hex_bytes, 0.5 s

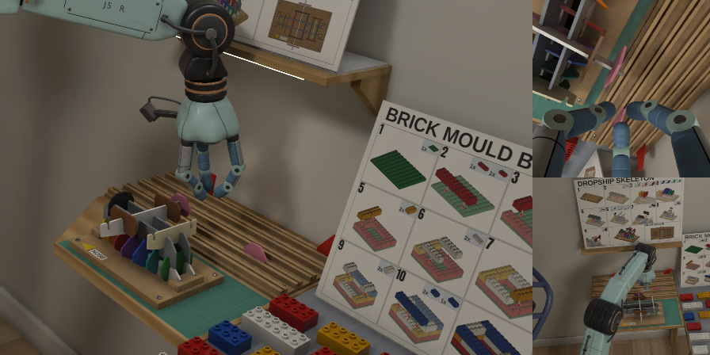R -42 443 997, 9 99 7, 69 -12 71, 14, tips 0 -15 146, 13 7 146, -13 8 146. Base. Camera 1322, 4 39 92, 99 -10 0

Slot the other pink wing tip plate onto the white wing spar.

52798BA9960983E80DE3A800800800800800800800800800800800800
